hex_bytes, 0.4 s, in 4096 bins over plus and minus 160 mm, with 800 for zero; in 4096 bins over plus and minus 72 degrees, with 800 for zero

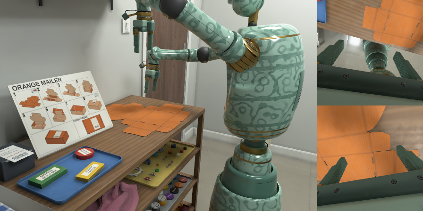R -35 418 1620, -10 99 -9, 36 12 93, 110. L -61 137 1255, 0 100 1, 43 -1 90, 110. Base. Camera 535, 1 30 95, 100 -3 0

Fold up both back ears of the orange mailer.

7988C18557A57C0855000800800800800800800000800800800
